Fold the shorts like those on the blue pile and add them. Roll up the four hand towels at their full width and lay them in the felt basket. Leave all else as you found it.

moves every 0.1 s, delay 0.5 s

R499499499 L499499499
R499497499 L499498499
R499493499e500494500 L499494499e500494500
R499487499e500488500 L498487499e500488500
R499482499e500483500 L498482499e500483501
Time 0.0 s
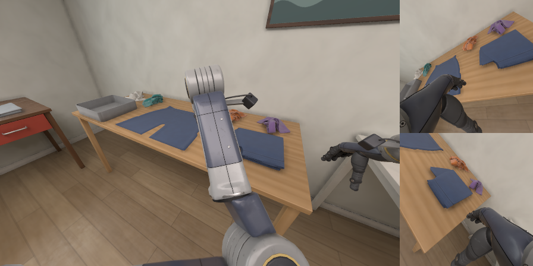C532 R611582325500600500511500599096t515488623i521606624m504606625r487607622l472604602e624583244 L508566348500600500489500401096t515512623i521394624m504394625r487393622l472396602e520563266 E506532

R499477499e500480501 L498478499e500480502
R499473499e500476502 L499473499e499476502
R499474499e500476502 L499474499e500476501
R498477499e500478501 L499478499e500478500
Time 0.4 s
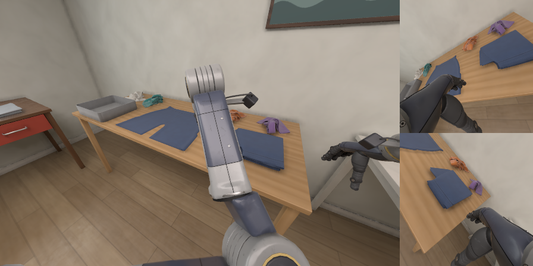C532 R611582325500600500511500599096t515488623i521606624m504606625r487607622l472604602e624583245 L508565348500600500489500401096t515512623i521394624m504394625r487393622l472396602e520564266 E506532

R498479499e500480500 L499479499e500480500
R499479499e500480500 L499479499e500480501
R499480499e500481500 L499480499e500481500
R499481499e500482500 L499482499e500482500
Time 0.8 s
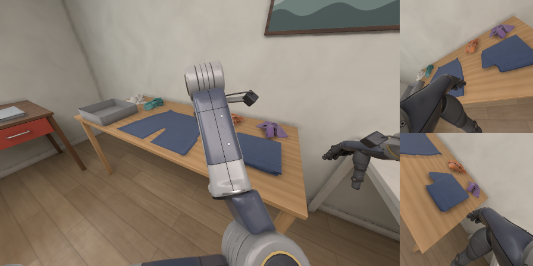C532 R611580325500600500511500599096t515488623i521606624m504606625r487607622l472604602e624583245 L508564348500600500489500401096t515512623i521394624m504394625r487393622l472396602e520564267 E506532

R499480499e500482501 L499481499e500482501
R499481499e500482501 L498481499e500482501
R498482499e500483500 L498482499e500483501
R498482499e500483500 L499482499e500483500
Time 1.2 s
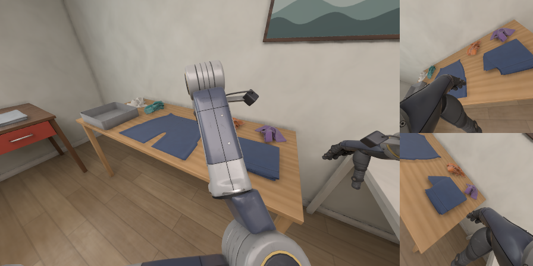C532 R611580325500600500511500599096t515488623i521606624m504606625r487607622l472604602e624583245 L508564348500600500489500401096t515512623i521394624m504394625r487393622l472396602e520563267 E506532

R499482499e499484500 L499483499e500483500
R499481499e499482500 L499481499e500481500
R499478499e500479500 L498478499e500479500
R499478499e500479501 L498479499e500480501
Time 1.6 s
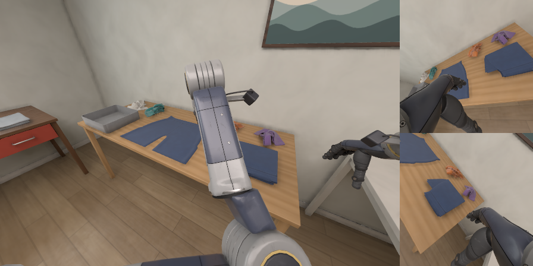C532 R611580325500600500511500599096t515488623i521606624m504606625r487607622l472604602e624582245 L508563348500600500489500401096t515512623i521394624m504394625r487393622l472396602e520563267 E506532

R499482499e499483500 L499483499e500483500
R498489499e499488498 L499489499e501488499
R499495499 L499495498
R499498499
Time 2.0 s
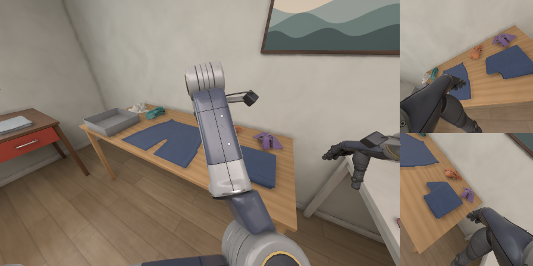C532 R611580325500600500511500599096t515488623i521606624m504606625r487607622l472604602e624583245 L508564348500600500489500401096t515512623i521394624m504394625r487393622l472396602e520563266 E506532

L499499499
hold
hold
hold
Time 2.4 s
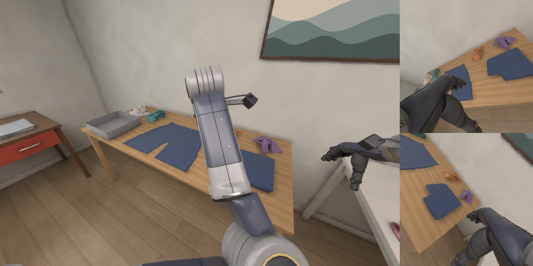C532 R611582325500600500511500599096t515488623i521606624m504606625r487607622l472604602e624583244 L508566348500600500489500401096t515512623i521394624m504394625r487393622l472396602e520564266 E506532

L498498499
L498497501501500499500
L497496503502500499500
L495494505503500498500e498504508
L494491506504500497500e497504511
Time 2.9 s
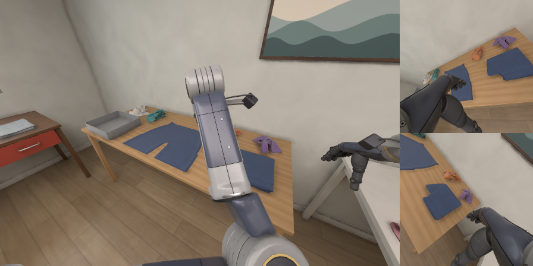C532 R611582325500600500511500599096t515488623i521606624m504606625r487607622l472604602e624583244 L508566347500600500489500401096t515512623i521394624m504394625r487393622l472396602e520563266 E506532

L493489508505500497500e497503512
L493487510507501496500e496503514
Re500500501 L492484511508501496500e494505516
L490481512508501496500e492506520
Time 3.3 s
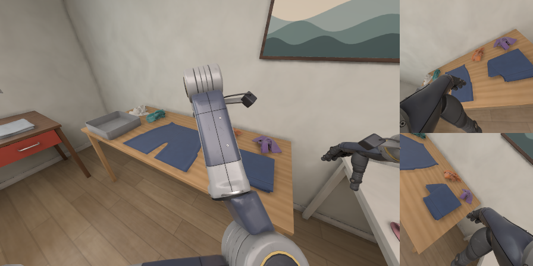C532 R611582325500600500511500599096t515488623i521606624m504606625r487607622l472604602e624583244 L508564349501600502489502401096t515512623i521394624m504394625r487393622l472396602e520563267 E506532

L489480512509501496500e491505520
L488479512511502496500e489507522
L488475512512503497500e487507524
L488474512513503498500e485507525
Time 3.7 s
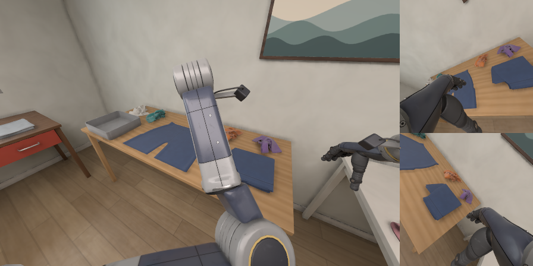C532 R611582325500600500511500599096t515488623i521606624m504606625r487607622l472604602e624583244 L506560353505599509488510401096t515512623i521394624m504394625r487393622l472396602e518565272 E506532

L488472511514503498500e485508523
L488472509515504499500e481509526
L488471506515506500500e478510527
L489471504515507502500e476509527
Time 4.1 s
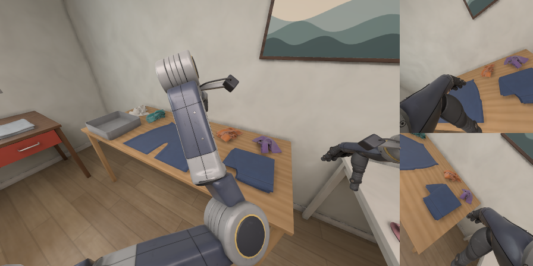C532 R611582325500600500511500599096t515488623i521606624m504606625r487607622l472604602e624583244 L502550360512596525487526405096t515512623i521394624m504394625r487393622l472396602e514567281 E506532

L491473502516508503500e472510527
L493476500516508505500e471511525
L495478497515509507500e467510525
L498483494514511509500e464511524
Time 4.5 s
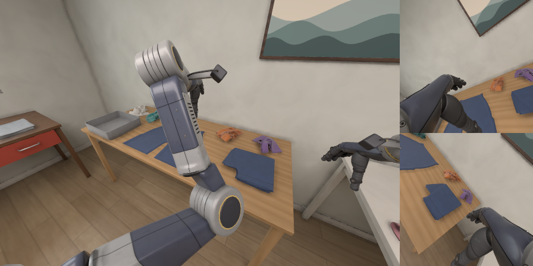C532 R611582325500600500511500599096t515488623i521606624m504606625r487607622l472604602e624583244 L497537366515588544482546413096t515512623i521394624m504394625r487393622l472396602e507570292 E506532

L501488493513511510500e461511522
L505493492512511510500e457513520
L513496492511510507500e455513517
L523496493509508502500e458510513
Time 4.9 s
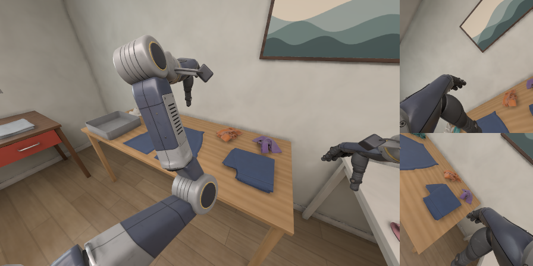C532 R611582325500600500511500599096t515488623i521606624m504606625r487607622l472604602e624583244 L494526367515577562468563429096t515512623i521394624m504394625r487393622l472396602e496574303 E506532

L534495492507507498500e464505510
L542495489506508496500e471500507
L546500486504509495500e473497506
L547509485502510496500e472496505
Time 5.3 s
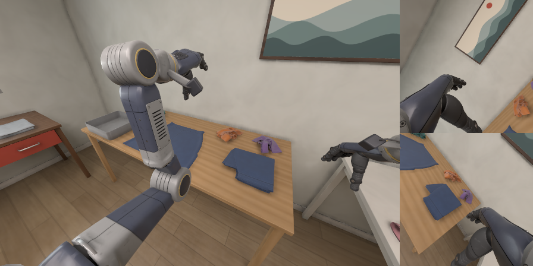C532 R611582325500600500511500599096t515488623i521606624m504606625r487607622l472604602e624583244 L496521365515566574448569449096t515512623i521394624m504394625r487393622l472396602e478579313 E506532

L546519485499511497500e472495504
L543529486495512497500e472494503
L540539488492512498500e472495502
L535548489489511499500e472493501
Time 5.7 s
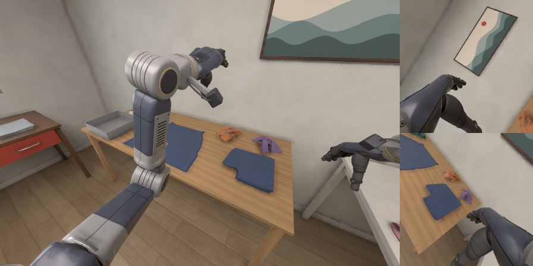C532 R611582325500600500511500599096t515488623i521606624m504606625r487607622l472604602e624583244 L513519361525558578444574463096t515512623i521394624m504394625r487393622l472396602e462581318 E506532

L529556490486509499500e472492500
L516562495483507500500e469493498
L484556509485500504500e458491494
L441528526495491511500e450489490
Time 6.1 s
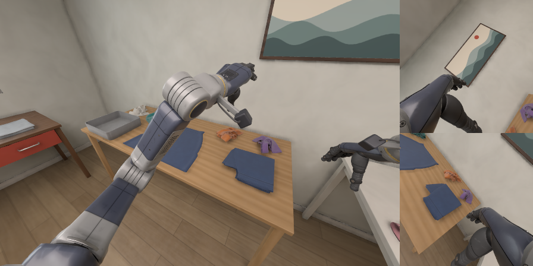C532 R611582325500600500511500599096t515488623i521606624m504606625r487607622l472604602e624583244 L534530355539560570441575469096t515512623i521394624m504394625r487393622l472396602e450579320 E506532

L407494533507486518500e447489485
L391476527512485523500e448490480
L389472515512485526500e452490477
L392475503510485528500e457490475
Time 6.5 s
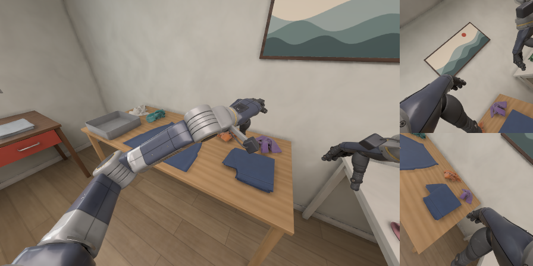C532 R611582325500600500511500599096t515488623i521606624m504606625r487607622l472604602e624583244 L543556352544574551436566460096t515512623i521394624m504394625r487393622l472396602e437575320 E506532

L399480493506487528500e461490473
L408491486501489525500e462494469
L419505483496491521500e464499466
L431518482491494516500e469502465
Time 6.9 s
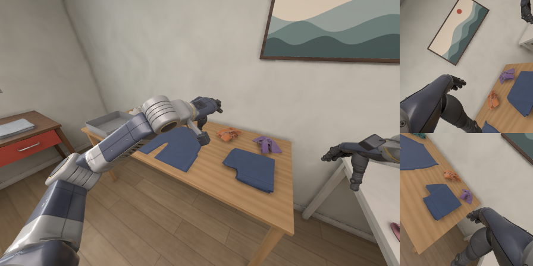C532 R611582325500600500511500599096t515488623i521606624m504606625r487607622l472604602e624583244 L502555365511576564430552451096t515512623i521394624m504394625r487393622l472396602e415572313 E506532

L441526481488496511500e472505463
L449529479487497507500e476508463
L455529477487497504500e480507463
L461529475487496500500e484509465
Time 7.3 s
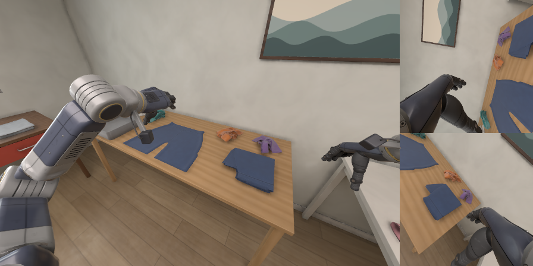C532 R611582325500600500511500599096t515488623i521606624m504606625r487607622l472604602e624583244 L458549363472568567424527441096t515512623i521394624m504394625r487393622l472396602e396568301 E506532

L466528474487495496500e487511466
L471526474488495493500e489511465
L476525474489495491500e492511466
L480523475489494490500e494511469
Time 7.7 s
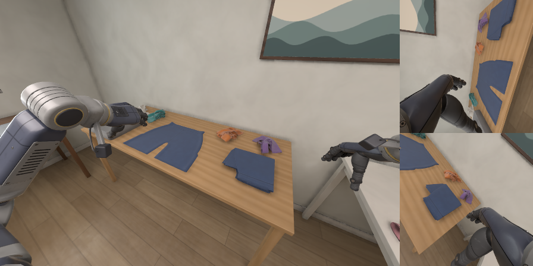C532 R611582325500600500511500599096t515488623i521606624m504606625r487607622l472604602e624583244 L433561354458574553425504434096t515512623i521394624m504394625r487393622l472396602e383571284 E506532

L484519476491494489500e497511472
L487517477492495490500e498510473
L490515479493495491500e499509476
L492512481494496491500e501508481
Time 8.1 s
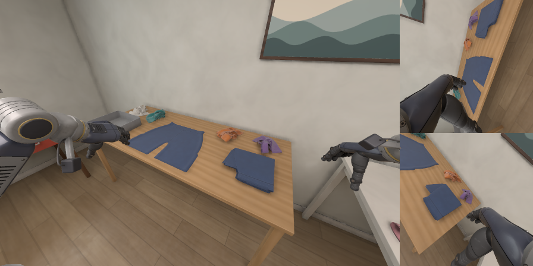C532 R611582325500600500511500599096t515488623i521606624m504606625r487607622l472604602e624583244 L419574342460585536429496429096t515512623i521394624m504394625r487393622l472396602e377576268 E506532

L494509483495497492500e501507482
L495507486496497494500e501506485
L496506488497497495500e501505487
L497505490498498495500e501504488
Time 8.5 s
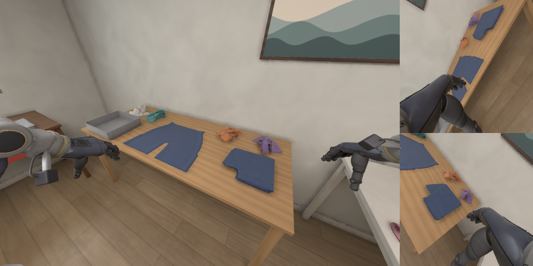C532 R611582325500600500511500599096t515488623i521606624m504606625r487607622l472604602e625583244 L412583332472594521435497424096t515512623i521394624m504394625r487393622l472396602e375581255 E506532

L499503492498498496500
L499501494
hold
hold
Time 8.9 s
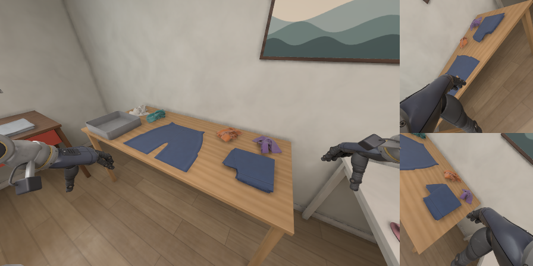C532 R611582325500600500511500599096t515488623i521606624m504606625r487607622l472604602e625583245 L410588325482597513439499421096t515512623i521394624m504394625r487393622l472396602e376585246 E506532

L500500499
hold
hold
L500500499500500499500
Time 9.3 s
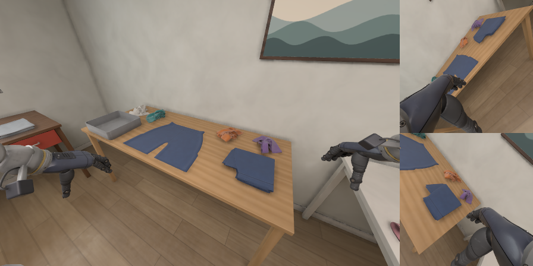C532 R611582325500600500511500599096t515488623i521606624m504606625r487607622l472604602e625583245 L410589322486598510440500420096t515512623i521394624m504394625r487393622l472396602e376586243 E506532

E501501
E510514
E530542
E553573
E569595
E571598
E558580
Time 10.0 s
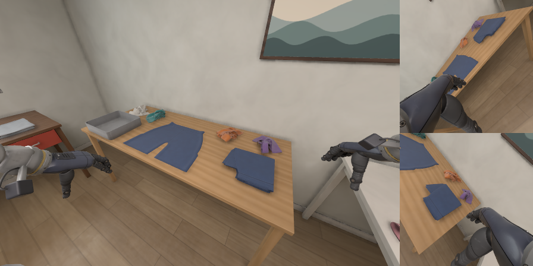C532 R611582325500600500511500599096t515488623i521606624m504606625r487607622l472604602e625583245 L410589322486599510440500420096t515512623i521394624m504394625r487393622l472396602e376586243 E506532

L499499499 E535549
hold
hold
hold
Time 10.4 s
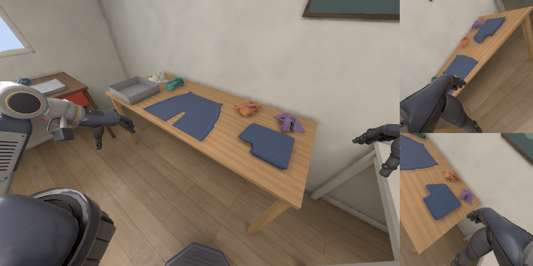C546 R627577306500600500529500596096t515488623i521606624m504606625r487607622l472604602e625578224 L429584340488599513427500432096t515512623i521394624m504394625r487393622l472396602e381581268 E517547

hold
hold
hold
hold
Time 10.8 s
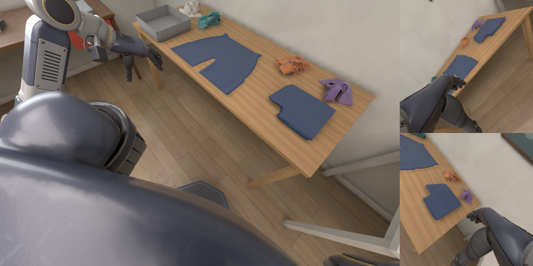C562 R639572283500600500547500588096t515488623i521606624m504606625r487607622l472604602e621573203 L451579355491599515415500448096t515512623i521394624m504394625r487393622l472396602e390576294 E528563

B501503498
B502509494
B503514490
B504519487
B505524484
B506529481
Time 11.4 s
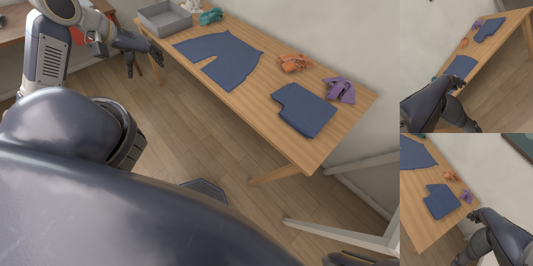C562 R639572283500600500548500588096t515488623i521606624m504606625r487607622l472604602e621573203 L452579356491599515414500448096t515512623i521394624m504394625r487393622l472396602e390576295 E529563

B507534478
B508539475
B509543471
B510546468
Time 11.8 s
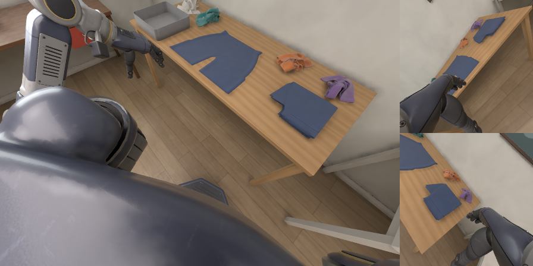C562 R639572283500600500548500588096t515488623i521606624m504606625r487607622l472604602e622573203 L452579356491599515414500448096t515512623i521394624m504394625r487393622l472396602e391576294 E529563

B512550466
B513554464
B513558462
B513560460
